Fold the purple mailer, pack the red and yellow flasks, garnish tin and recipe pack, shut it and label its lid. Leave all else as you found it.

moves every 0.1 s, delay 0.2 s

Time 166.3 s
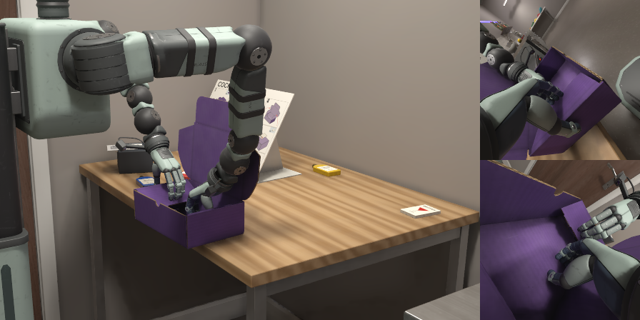C514 R478630615501600507422496563030t513523603i517564605m503568606r489569603e506520568 L454617632503600496440505580058t513499604i518430605m503427605r490429602e406523693

Rt501460494i500512499m500509499 Lt500497500i500505500m500505500r500505500
Rt501482496i499501500m500503500r500504500 Lt500495501i500501500m500500501r500503500
Rt500508503i499496501 Lt500492501i500501500m500499500
R498499499t499516505i499496501m500498501
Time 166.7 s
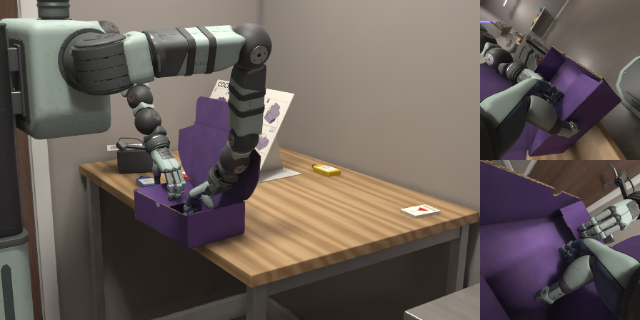C514 R478630615501600506422497563081t513482600i519586605m503582605r489580602e505520568 L454618632503600496440505580054t513498604i518433605m504431605r490435602e406523693

Rt499514503m500498500 Lt499490500i500503500m500501499
Rt500508501m500499500 L499501499i500504500
Ri500499500 L498502499t500492500
Rt500504501 L497504499r500501500
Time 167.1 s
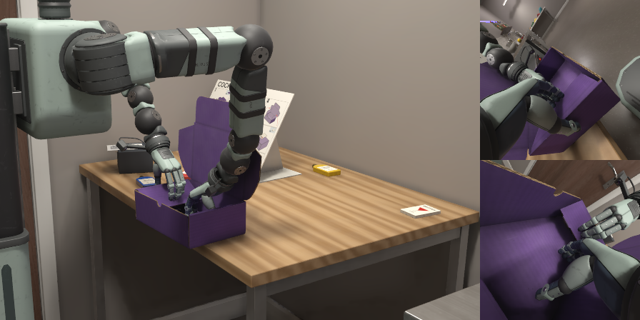C514 R478630615501600507422497563074t512495604i517581606m503580605r489581602e506520568 L454617632503600496440505580052t513496605i518432605m503430605r490436602e406523693

L496507500
L496509501t501492500i500506499m500502500
Rt500504501 L497509502r500502500
L497509502i500505500m500503501
